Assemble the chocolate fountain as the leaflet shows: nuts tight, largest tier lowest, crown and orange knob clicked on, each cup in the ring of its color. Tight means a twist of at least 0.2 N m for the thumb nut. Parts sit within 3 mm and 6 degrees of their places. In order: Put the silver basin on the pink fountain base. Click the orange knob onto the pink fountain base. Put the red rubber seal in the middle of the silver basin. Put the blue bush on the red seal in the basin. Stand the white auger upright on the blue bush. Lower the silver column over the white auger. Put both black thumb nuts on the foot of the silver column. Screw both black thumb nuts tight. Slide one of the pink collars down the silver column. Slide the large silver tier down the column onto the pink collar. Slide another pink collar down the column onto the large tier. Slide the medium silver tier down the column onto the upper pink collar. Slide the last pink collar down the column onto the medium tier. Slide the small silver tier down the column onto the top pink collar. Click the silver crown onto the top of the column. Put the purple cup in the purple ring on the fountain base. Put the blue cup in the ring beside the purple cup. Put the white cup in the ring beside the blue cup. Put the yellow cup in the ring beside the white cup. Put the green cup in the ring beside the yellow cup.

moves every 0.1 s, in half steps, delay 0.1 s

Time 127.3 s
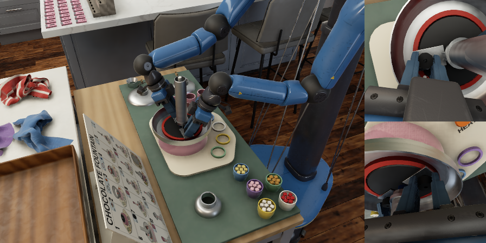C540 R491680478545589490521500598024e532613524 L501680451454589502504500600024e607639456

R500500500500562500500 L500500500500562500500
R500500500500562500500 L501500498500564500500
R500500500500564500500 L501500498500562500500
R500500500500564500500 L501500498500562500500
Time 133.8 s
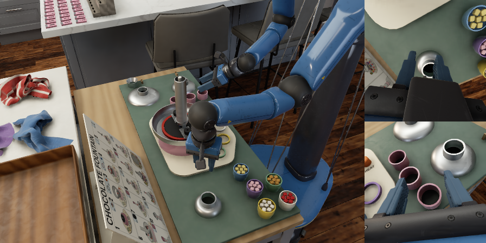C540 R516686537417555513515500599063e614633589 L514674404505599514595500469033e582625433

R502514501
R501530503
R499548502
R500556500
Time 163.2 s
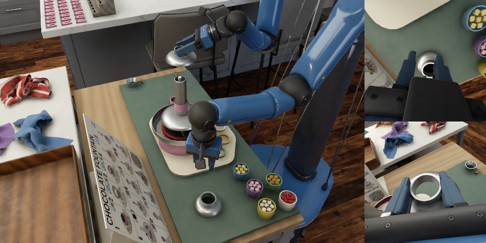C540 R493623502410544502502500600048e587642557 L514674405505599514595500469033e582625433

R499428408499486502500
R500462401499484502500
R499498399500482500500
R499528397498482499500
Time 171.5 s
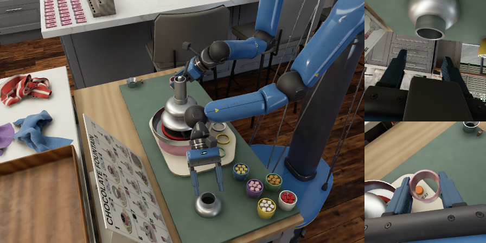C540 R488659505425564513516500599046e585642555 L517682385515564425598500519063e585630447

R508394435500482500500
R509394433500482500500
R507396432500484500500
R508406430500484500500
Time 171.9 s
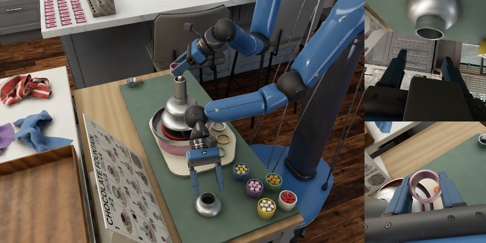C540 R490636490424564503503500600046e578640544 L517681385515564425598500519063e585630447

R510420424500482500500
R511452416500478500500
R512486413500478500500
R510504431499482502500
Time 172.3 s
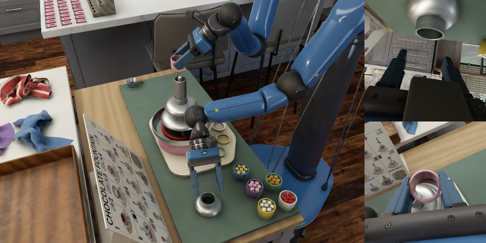C540 R492622472424565492488499599046e570635530 L517682385515564425598500519063e585630447

R507510455497488501500
R504508478498494499500
hold
hold
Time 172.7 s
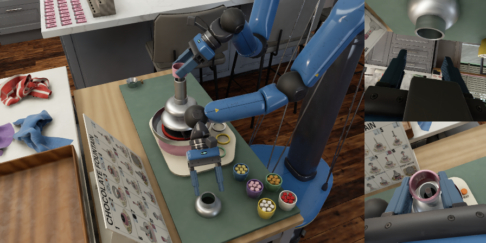C540 R493624464425564486481500598046e570634527 L517681385515564425598500519063e585630447

hold
hold
R499504502 L500514500
R499512502 L500530500
R500526500 L502544501
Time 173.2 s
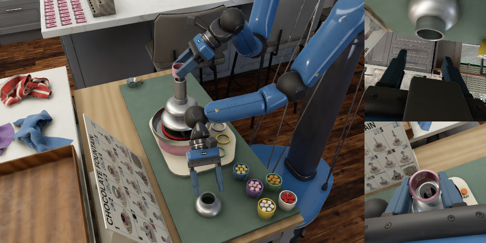C540 R493624464425564486481500598046e570634527 L517683385515564425598500519063e584630447

R500540500 L501552503
R500558500 L499540502
R500572500 L500520500
R502570501 L502508501
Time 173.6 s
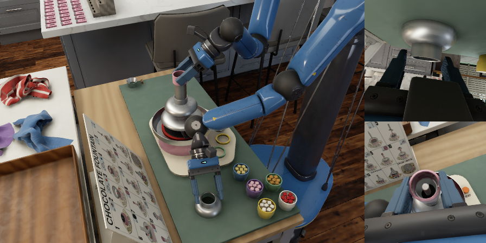C540 R493633464425565486481500598046e572636531 L517693385515564425598500519063e581628447

R502558501
R502536501 L500500500
R500516500
R500506500
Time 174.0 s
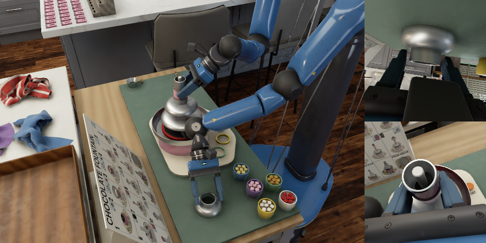C540 R493646464425564486481500598046e575638536 L517694385515564425598500519063e581628447

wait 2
R500502500500500500513 L500500500500500500460
L500500500500500500460
L500500500500500500460
hold
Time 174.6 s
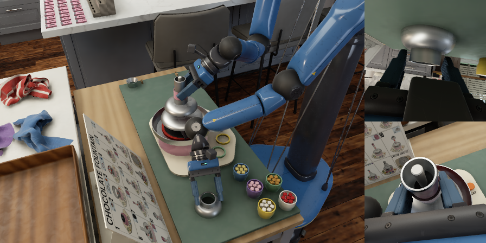C540 R493647464425564486481500598052e575638536 L517694385515564425598500519061e581628447

R500498500 L500498500500500500460
L500498500500500500490
R506494500 L500500500500500500490
R514486503 L500500500500500500490
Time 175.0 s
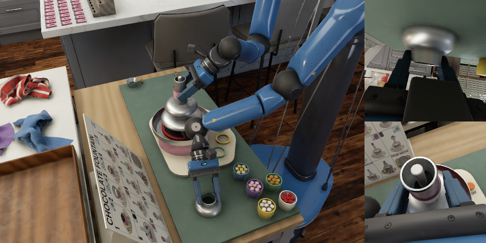C540 R493647464425564486481500598059e575638536 L517694385515564425598500519048e581628447

R526472506 L500494500
R542454508 L500484500
R553442514 L499468504
R555436524 L498448510500504500500
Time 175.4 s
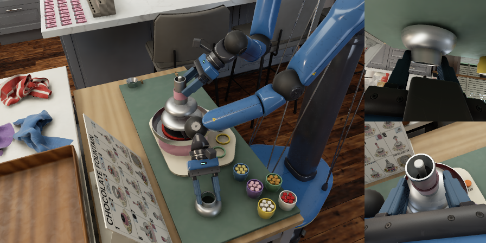C540 R500639465425564485481500598059e578638537 L517691385515564425598500519048e582629447

R537450542501504498500 L494430528500512500500
R504478566501508498500 L486418548500520500500
R474506591501510498513 L480410563498528499500
R454522602501512498500 L476404572498532499500
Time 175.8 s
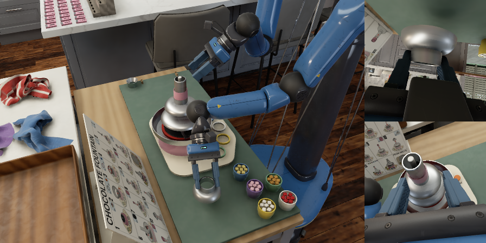C540 R505631476425565488484500599059e580640543 L514675392506565424600500508048e591634452

R442532604501514498500 L475404576498534499500
R438538600501514498500 L475404576500536500500
R433544594501514498500 L475404576500536500500
R429550588501514498500 L474404578500534500500
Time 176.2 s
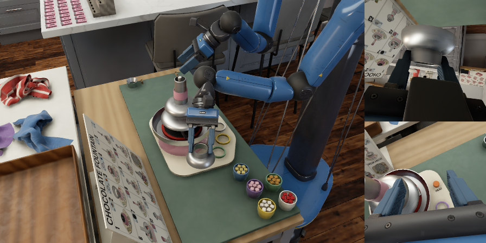C540 R492639499425566496494500600072e583641552 L509654409485565425598500481048e595636457

R427556583501514498500 L474404578498534499500
R423558582500514500500 L474404578498536499500
R423558582500514500500 L473404580500536500500
R423558582501514498500 L473404580500536500500
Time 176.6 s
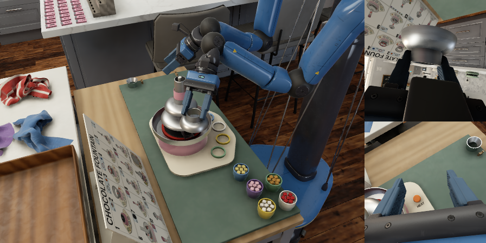C540 R478650515426567502503500600072e583641554 L505636424468564430591500459048e594635460

R424558580501514498500 L475414582500536500500
R424558580501514498500 L472432588500540500500
R423556582501514498500 L469460595500542500500
R424556580498514499500 L469492602500544500500
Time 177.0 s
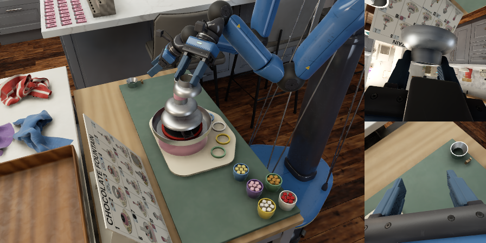C540 R461663534428569510514500599072e576641554 L499617443450564442576500435048e588632465

R424558580500514500500 L474508589500540500500
R424558580501512498500 L482512562502528501500
R425554578501512498500 L489510534502516501500
R428552575501512498500
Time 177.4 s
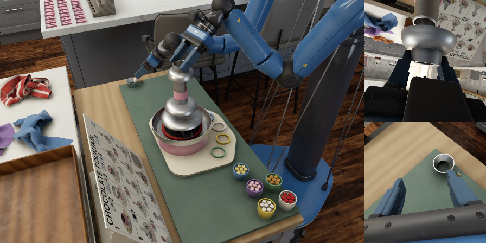C540 R442677554431570518525500597072e560637555 L493618462435564459554500416048e589632469

R440544560500510500500
R458528542498508499500
R479514522 L502498501
R493504508500502500500
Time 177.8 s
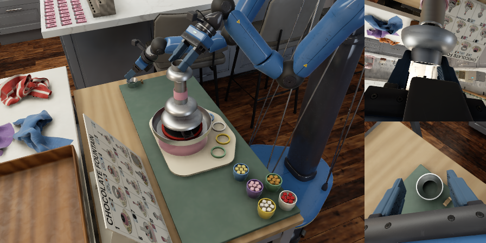C540 R431685565433571522531500595072e550633556 L493618463435565460552500415048e589633469

hold
hold
hold
R499514497 L500504500
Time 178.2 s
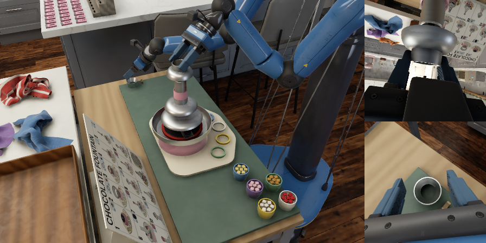C540 R431686566433571523532500595072e549633556 L493618463435564460552500415048e589633469

R501532498 L500508500
R501546498 L501518498
R501552498 L501526498
R501542498 L503534499
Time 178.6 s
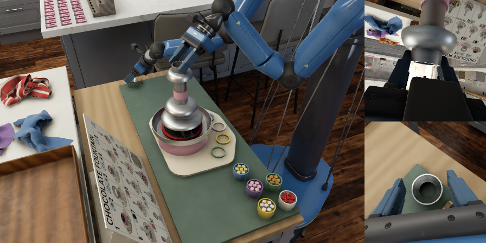C540 R430694566433571523532500595072e546631556 L493621463435565460552500415048e591634468

R501524498 L502540501
R501508498 L502546501
L500548500
L500546500
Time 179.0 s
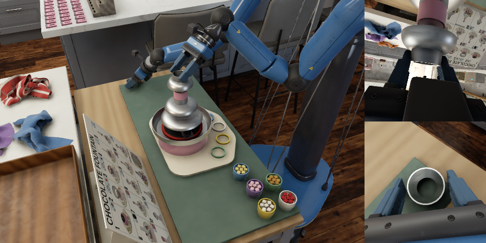C540 R430699566433571523532500595072e545631556 L493629463435565460553500415048e595635467

L502540501
L502526501
L500512500
hold
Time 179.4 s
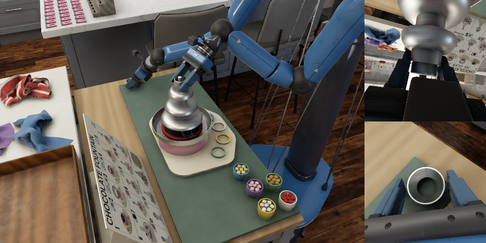C540 R431699566433571523532500595072e545631556 L493638463435564460553500415048e599637466

hold
R500500500500500500460 L502500501500500500511
R500500500500500500460
R500498500500500500460
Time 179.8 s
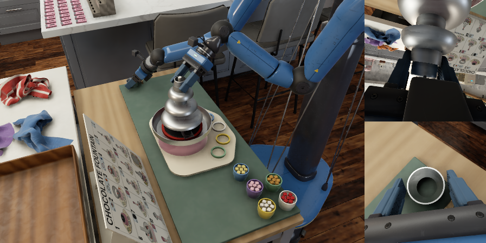C540 R431699566433571523532500595072e545631556 L493638463435564460552500415049e600637466

hold
R502500501500500500460 L500500500
R502500501502500501490
R500498500502500501490 L500498500
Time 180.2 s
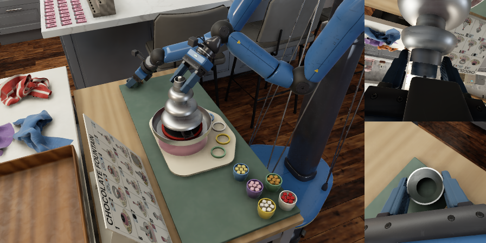C540 R431699566433571523532500595056e545631556 L493639463435564460552500415059e600637466

R500490500500500500490 L507490503
R501476498 L518478509
R505456491500498500500 L533458519
R514436480500496500500 L549442528
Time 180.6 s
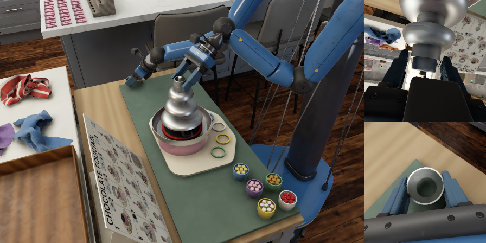C540 R431695565433571523532500595056e546631556 L496635464435564460552500415059e600637466

R527424457500494500500 L559442525501498498500
R540418436500490500500 L564454512502496494500
R547414422500488500500 L564492478506492490500
R551414417500488500500 L561534442510486485507
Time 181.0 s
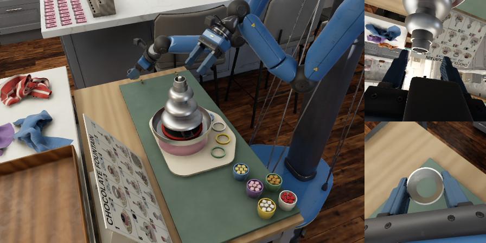C540 R439676552432571518525500597056e558636554 L511625466438568460555500416059e603638468

R552416415500488500500 L560564418514482482500
R551414413500488500500 L559576409514482482500
R550414414500488500500 L557578408514482482500
R552414415500488500500 L556578410515480482500
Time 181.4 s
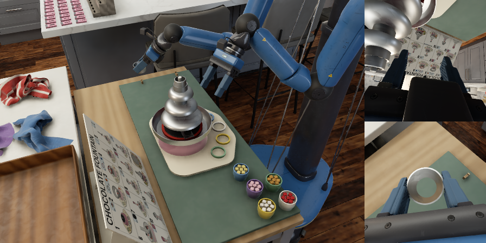C540 R449659536430570512517500599056e564638551 L522639450452578460564500423063e612640462

R552414415500488500500 L557576413515480482500
R550414416500488500500 L558578411515482482500
R550414414500486500500 L556578410517482485500
R551414413500486500500 L556576410517480485500
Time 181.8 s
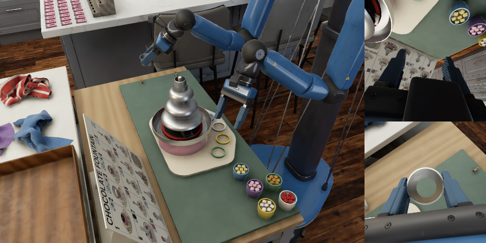C540 R462638515429570505506500600056e564637545 L536659427470589466576501435066e625642457

R550414414498488499500 L558576411517482485500
R550416414499488497500 L555576412518482486500
R553422413501488498500 L555574414518482486500
R554436411500488500500 L548568420517484489500
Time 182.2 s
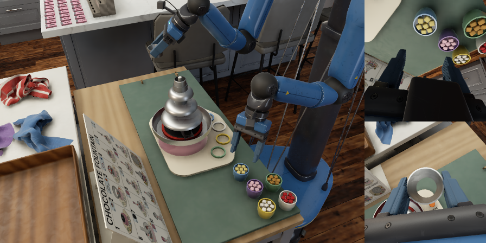C540 R472622499429571499498500600056e561635537 L547674410483595475583500445066e626642457

R556470406500486500500 L536550439512488492500
R560502401500484500500 L523530462507492494500
R560524401500486500500 L511514483
R557534408500486500500
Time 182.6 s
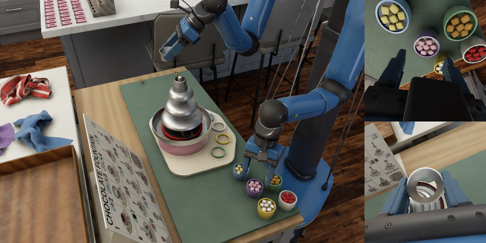C540 R485618477430571491487499599056e562632527 L554684399490598482588500452066e624642455

R544530431498488499500
R527520457498492499500
R512508479
hold
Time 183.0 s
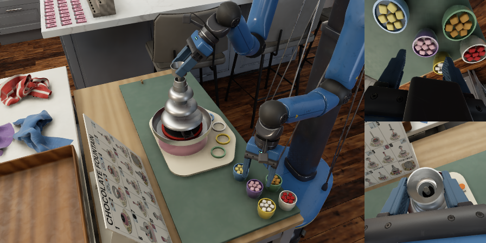C540 R494623464431571486480500598056e567632524 L554684398490598482587500452066e624642455

hold
hold
hold
R500502500 L500514500
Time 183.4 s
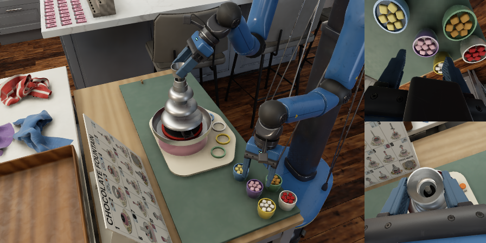C540 R494623464431571486480500598056e567632524 L554684399490598482587500452066e624642455

R500504500 L500530500
R500510500 L500546500
R500516500 L501554503500498500500
R500518500 L501542503
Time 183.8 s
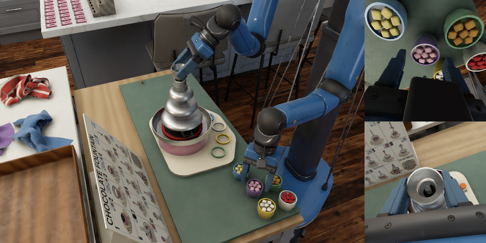C540 R494626464431571486480500598056e568633525 L554693399490598482588500452066e625642456

R499520502 L500522500
R500520500
R500518500 L500500500
R502512501
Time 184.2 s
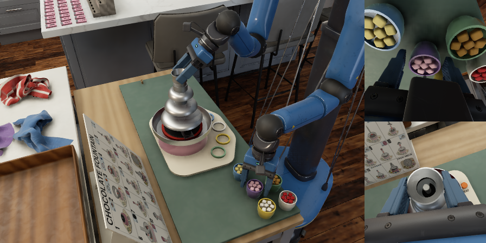C540 R493630464431571486480500598056e569634527 L554696399490598482588500452066e625642456

R502508501
hold
hold
R500508500
R500512500
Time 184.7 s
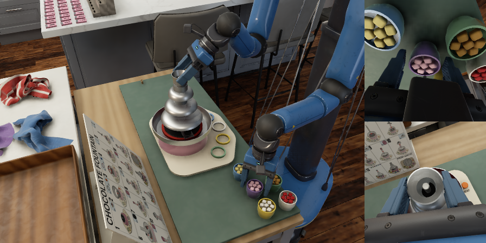C540 R494630464430570486480500598056e569634528 L554696399490598482588500452066e625642456

R500516500 L500500500
R499518502
hold
hold
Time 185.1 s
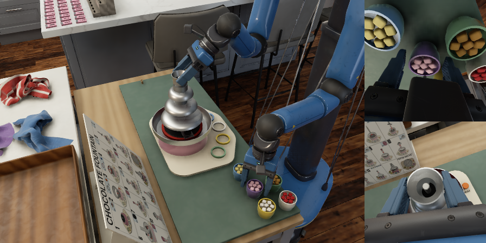C540 R493631464430569485480501598056e570635528 L554696399490598482588500452066e625642456

hold
R498512499
R498504499
R497498501
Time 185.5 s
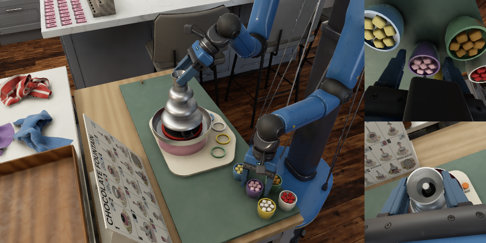C540 R494631464430570486481500598055e570635528 L554696399490598482588500452066e625642456

R496492500
hold
hold
hold
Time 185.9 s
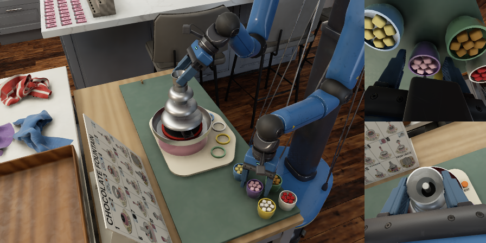C540 R494631464431571486480500598055e569634528 L554696399490598482588500452066e625642456

hold
R497494501
R497498501499500504512 L500500500500500500460
L500500500500500500460
L500500500500500500460
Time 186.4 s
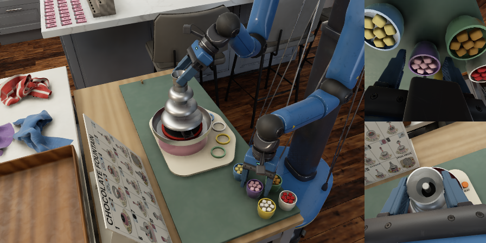C540 R494631464431571486480500598055e569634528 L554696399490598482588500452066e625642456

R499498502500500500500
L499500502500500500460
L499500502500500500490
L500498500500500500490
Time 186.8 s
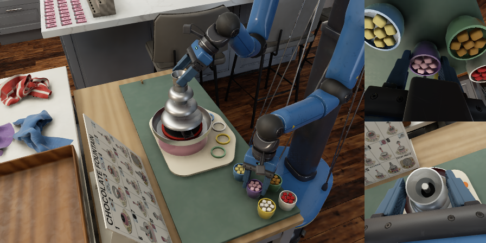C540 R493631464431571486480500598067e569634528 L554696399490598482588500452051e625642456

R508490501 L500490500500500500490
R518476503 L500474500
R533456509 L500448500
R542444518 L501428503
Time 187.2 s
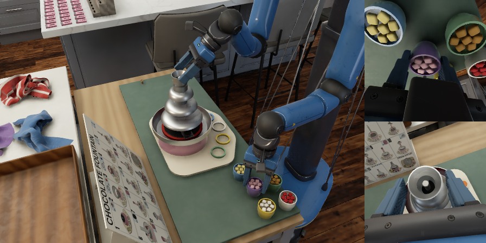C540 R497626465430570486480500598067e570634527 L554690399490598481588500452051e625642456

R534450541500506500500 L498422516
R513466567500512500500 L493430534
R486488597501514498500 L488462560
R465504619503518499500 L482492581
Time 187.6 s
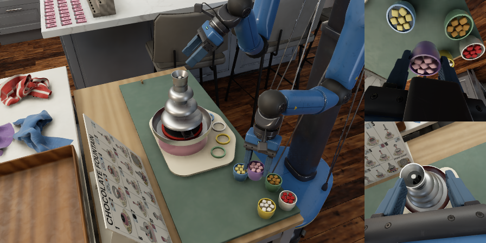C540 R501618475430570489485501599067e571635528 L553677404490598481588500452051e624642455

R457512627502520501500 L478508595
R457514627500522500500 L479514599
R459514628500522500500 L481516598
R460512626502520501500 L480516597
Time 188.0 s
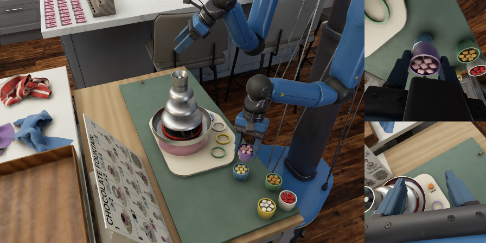C540 R492620503429571500500501600067e571638539 L549679425491598481588499452051e628642458

R458512625502520501500 L480516597
R455514626500522500500 L480516597
R459514623500522500500 L479516599
R462512614502518501500 L479516599
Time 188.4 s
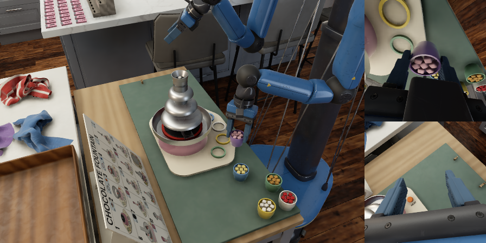C540 R482624534431571512518500598067e572640551 L544682449490598481588499452051e627642458

R471508585502514501500 L478516596
R484506554502510501500 L478514596
R492502525 L473512597
R497500507 L469510595
